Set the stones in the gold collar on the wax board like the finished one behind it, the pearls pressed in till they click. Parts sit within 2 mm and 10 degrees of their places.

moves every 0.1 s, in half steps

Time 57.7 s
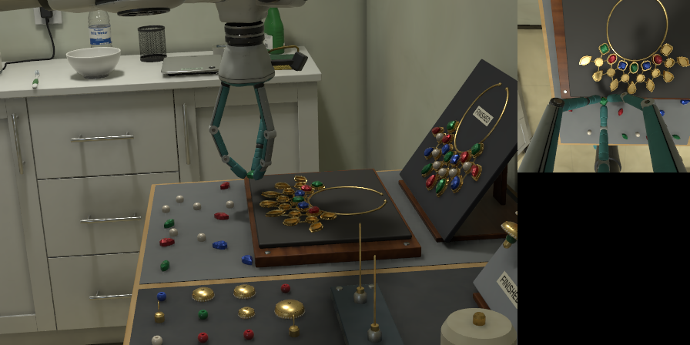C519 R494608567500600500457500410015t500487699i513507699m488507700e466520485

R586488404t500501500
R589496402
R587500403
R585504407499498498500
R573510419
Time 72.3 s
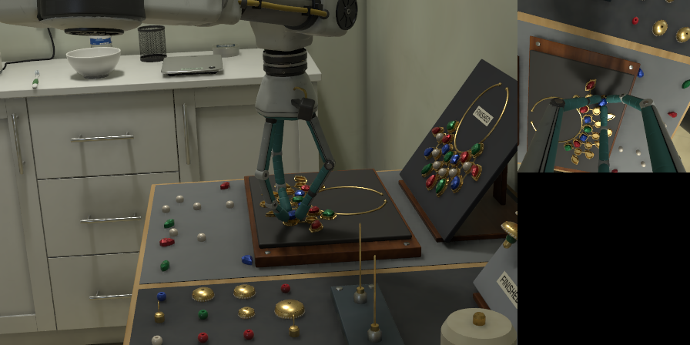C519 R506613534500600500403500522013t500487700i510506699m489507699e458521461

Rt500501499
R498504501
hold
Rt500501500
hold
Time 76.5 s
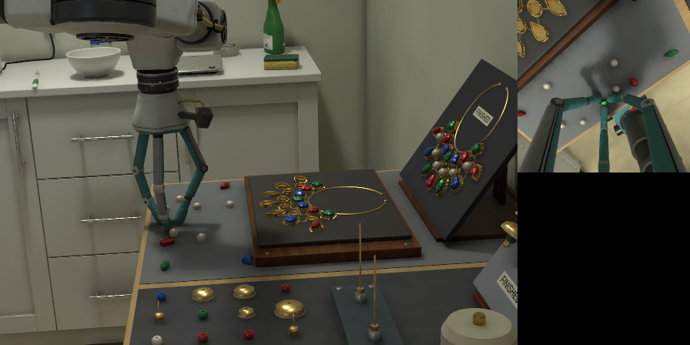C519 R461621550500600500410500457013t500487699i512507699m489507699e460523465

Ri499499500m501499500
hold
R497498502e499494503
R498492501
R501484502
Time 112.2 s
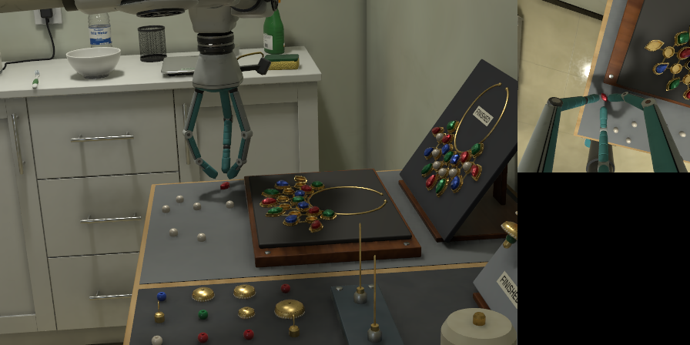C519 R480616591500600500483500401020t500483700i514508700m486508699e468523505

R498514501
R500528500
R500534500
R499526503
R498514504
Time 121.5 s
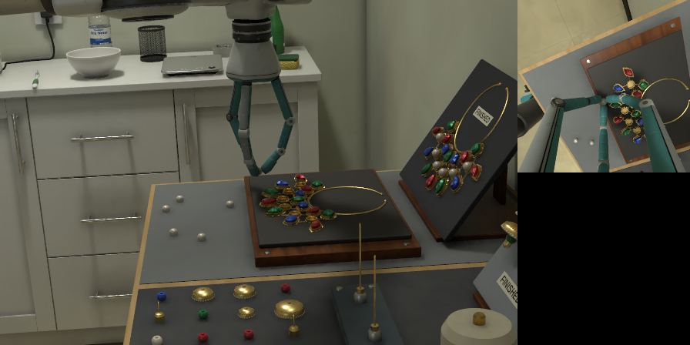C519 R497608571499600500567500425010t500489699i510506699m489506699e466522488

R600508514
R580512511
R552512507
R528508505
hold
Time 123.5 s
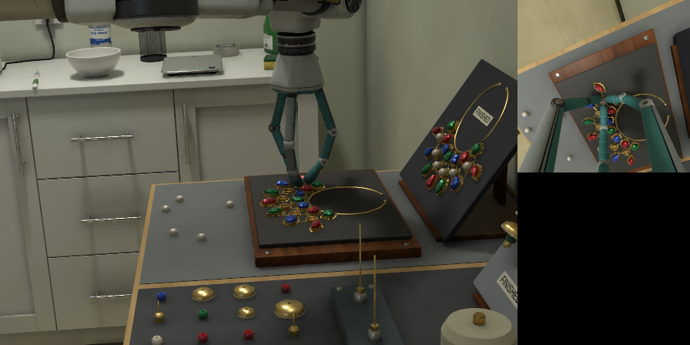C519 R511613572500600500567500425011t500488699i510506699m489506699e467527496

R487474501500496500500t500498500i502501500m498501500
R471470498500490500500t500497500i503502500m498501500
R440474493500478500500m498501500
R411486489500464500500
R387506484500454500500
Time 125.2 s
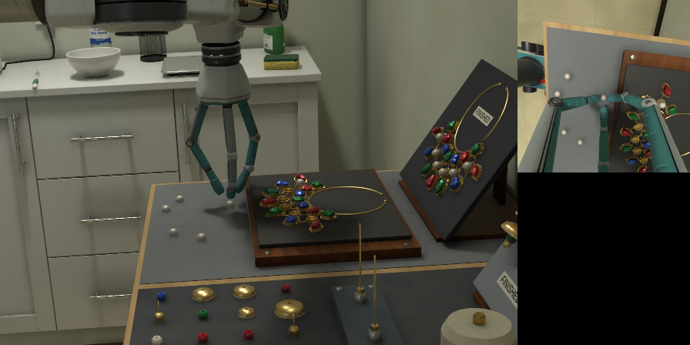C519 R483616568500600500594500467018t500485699i513508699m487507699e466526483

R497534502
R498528501
R498516501
hold
R498504501
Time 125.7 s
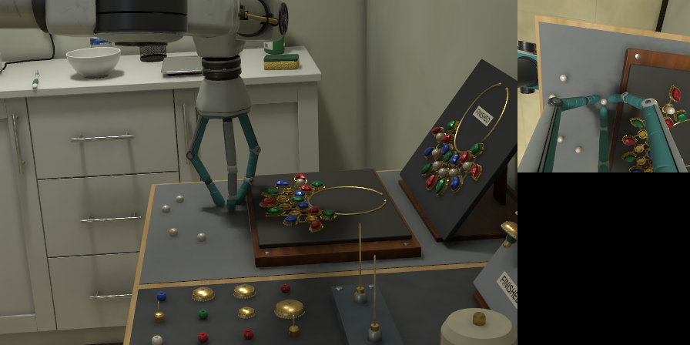C519 R483621568500600500594500467018t500485699i513508699m487507699e466529483

Rt500499501m500501501
Ri501500501
Rt500502501i499499501m501500501
Rt500505500i496498500m504498500
Ri496497500
Rt500506500i495497500m505497500
Rt500505500i496497500m504498500
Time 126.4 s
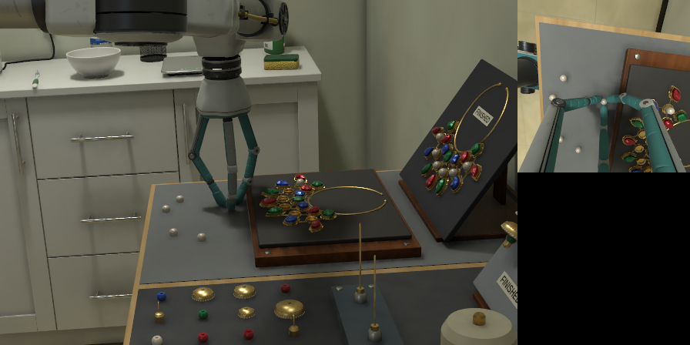C519 R483621569500600500594500467011t500489700i510506699m489506699e466529483

Rt500501499i498499499m502499499
hold
hold
hold
R498500501
R497496499
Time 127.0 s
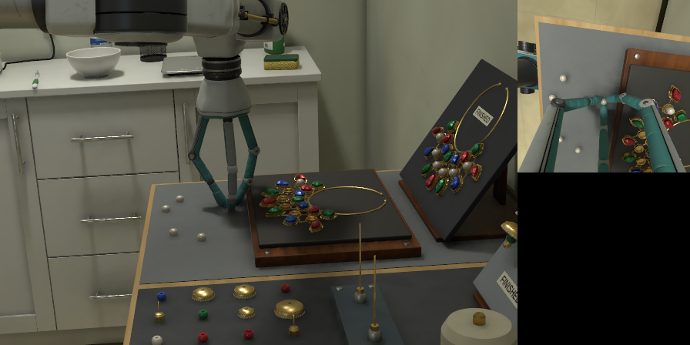C519 R483621569500600500594500467010t500489699i510506699m490505699e466529483

R496488500
R496478500
R507464500
R524452498
R549444497e499472498
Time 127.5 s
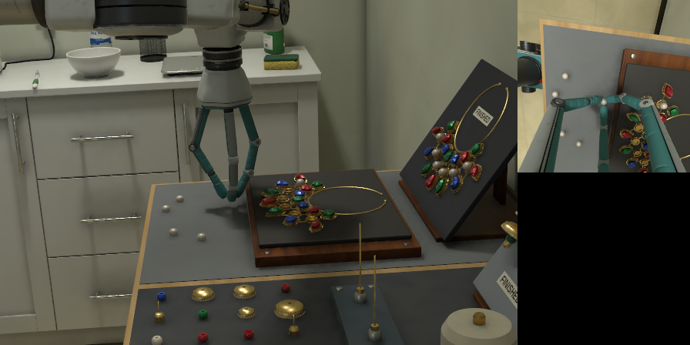C519 R484616568500600500594500467010t500489699i510506699m490506699e466526483

R568444493e500472504
R581460492m501499500
R586480492
R577498493
R564506495t500501500i499499500
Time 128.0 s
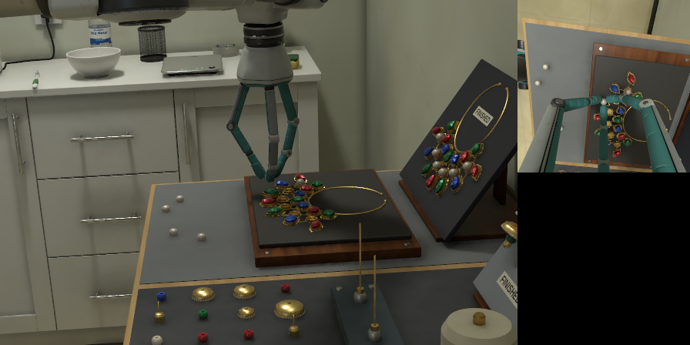C519 R499609567499600500594501467010t500489699i510506699m489506699e466523485

R540508498
R521506500
hold
hold
hold
hold
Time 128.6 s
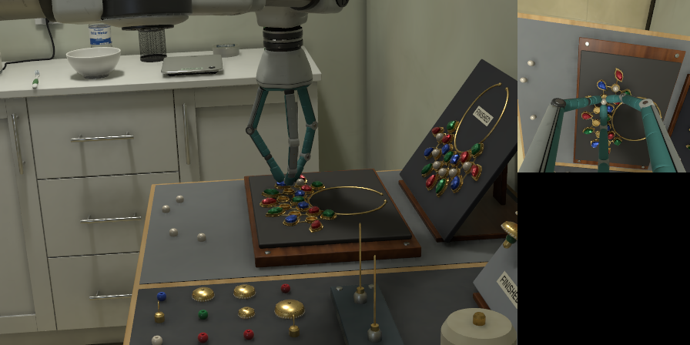C519 R506611566500600500594500467010t500489699i510506699m490506699e466525487

R498506501499498498500
R498514501
R498520501m502499499
R499518503500500500500
hold
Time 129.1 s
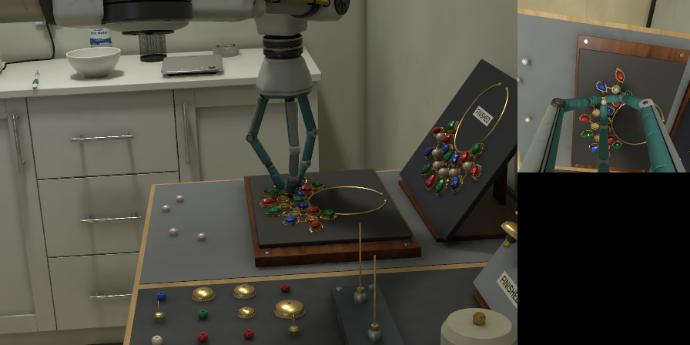C519 R506614566500600500595500467010t500489699i510506699m490506699e467526487

Ri498500499
R498500501
hold
Rm501500500
hold
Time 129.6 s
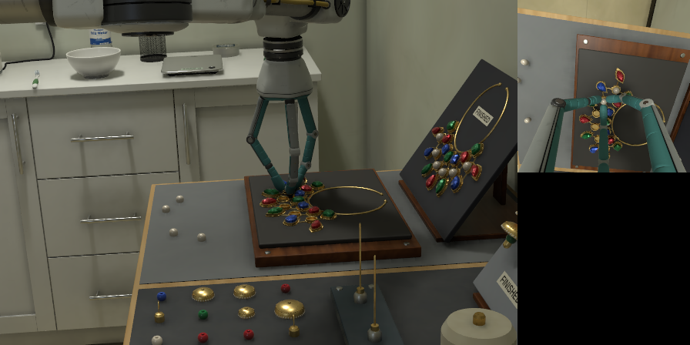C519 R506614566500600500595500467010t500489699i510506699m490505699e467526487

hold
R498496501t500501500i499500500
R498494501t500499500i501500500m500499500
R498488501m499500500
R497482502t500498500i502501500m498501500
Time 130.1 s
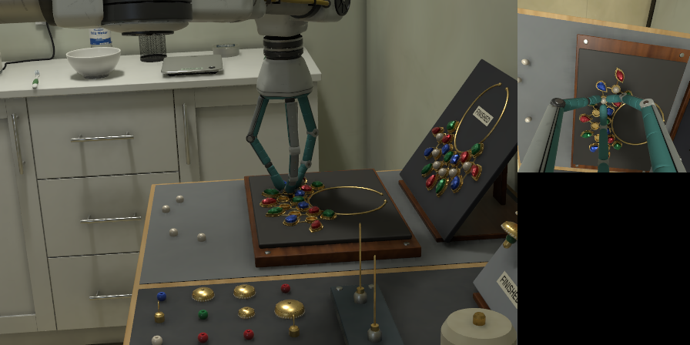C519 R506613566500600500595500467011t500488699i511506699m490505699e467526487

R488472495t500497500i502502500m497502500
R478466485t500497500
R456470463i502501500
R435478443m499501500
R414492423
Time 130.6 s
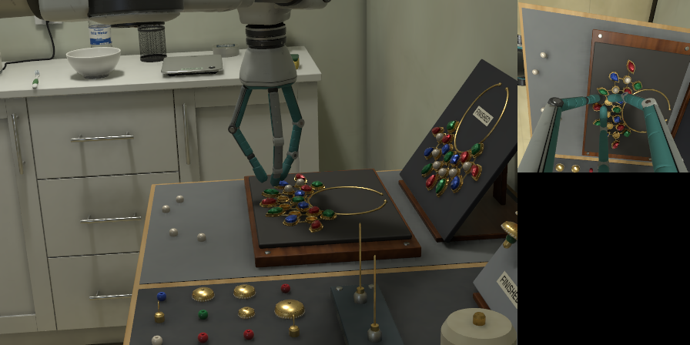C519 R500608560501600500595499467018t500485699i513508699m487507699e465523479

R402500414
R396516408
R398530411498502501500e454506397
R408536421499502503500e457508414
R427532438
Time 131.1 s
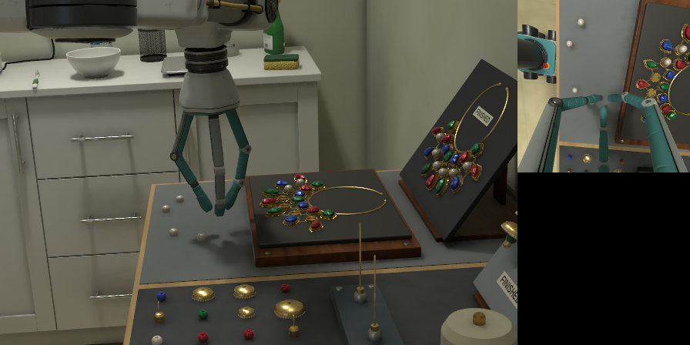C519 R478613540501600500594499467018t500485699i514508699m486508699e456522457

R452522461
R475514480
hold
hold
hold
R498514504
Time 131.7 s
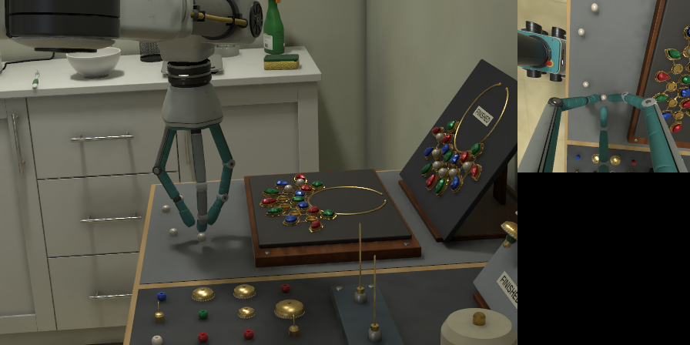C519 R474616535500600500594500467018t500485699i514508699m486508699e453523452

R498528504
R498534504
R499528503
R498516501
hold
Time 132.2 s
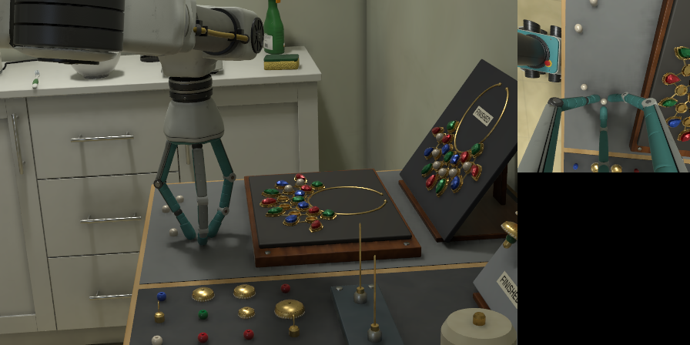C519 R473621536500600500594500467018t500485699i513508699m486508699e454526452

hold
Rt500502501i499499501m501499501
Rt500504501i497498501m503498501
Rt500504500
Rt500506500i495497500m505497500
Rt500506500i495497500m505498500
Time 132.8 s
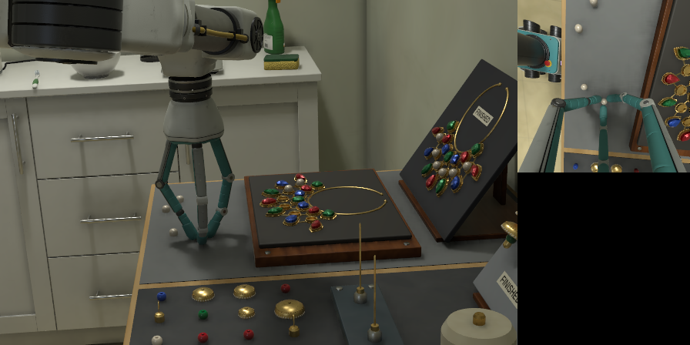C519 R474621536500600500594500467011t500489700i511506700m489506700e453526452

Rt500505500m505498500
Rt500502499i498499499m502499499
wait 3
R498504501
R498502501
R498498501
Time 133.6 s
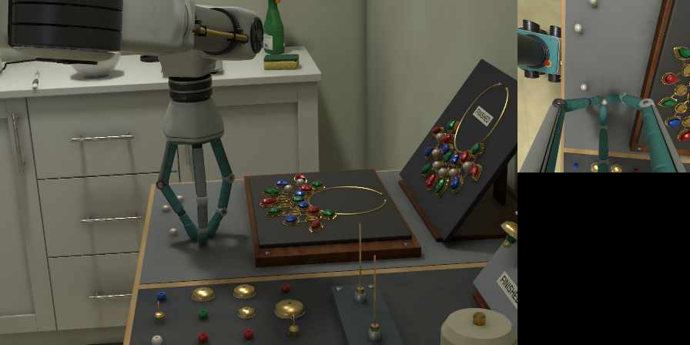C519 R474621536500600500594500467009t500491699i511506699m490505699e453526452

R498490501
R500480504
R511462512
R525450523500498500500
R546442536500494500500
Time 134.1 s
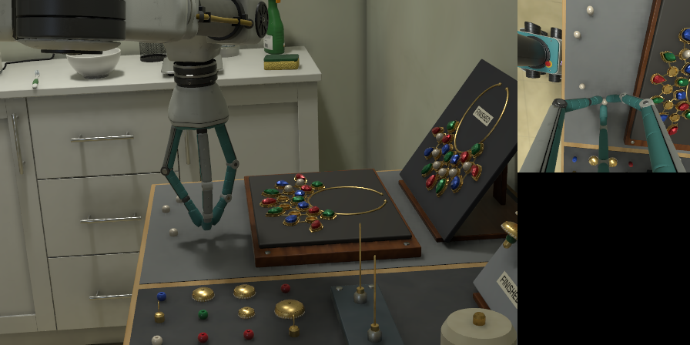C519 R476615538500600500594500467009t500491699i511506700m489505699e454524453

R563442549500492500500
R578454559499492498500
R584474565499492498500
R586492566e533500578
R583502563500494500500
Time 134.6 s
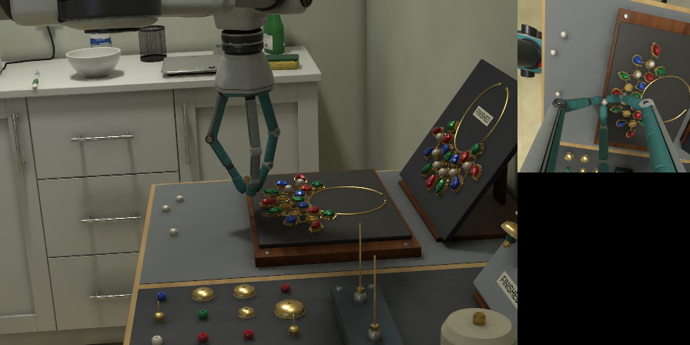C519 R492608549500600500596500472009t500491699i511506700m489505699e461522467

R573508555499494498500
R558512545501492497500
R538510529501494497500
R521506516
hold
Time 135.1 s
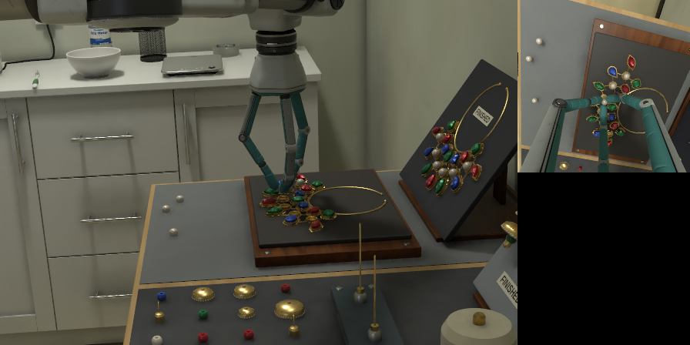C519 R504611558500600500597500476009t500491699i511506700m489505699e465524479

hold
hold
Rt500501500
hold
R497500502
R497508502
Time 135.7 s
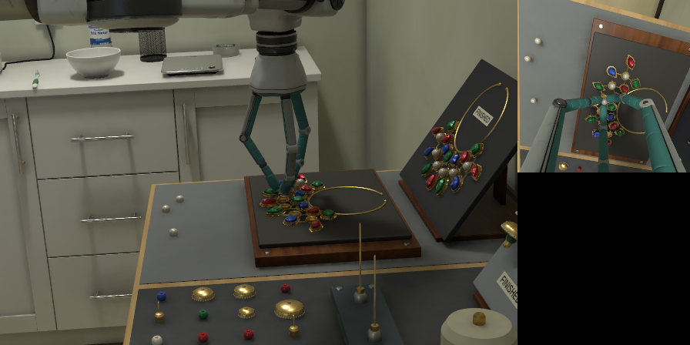C519 R504611558500600500597500476009t500491700i511506700m489505699e465524479

R496516500
R497518502
R497516502
hold
R498504501
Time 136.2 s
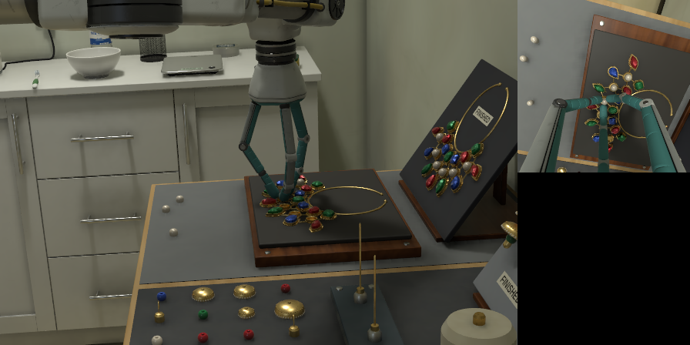C519 R503614558500600500597500476009t500491700i511506700m490505699e465526479

hold
hold
hold
R498498501m501500500
R498496501t500501500i499500500
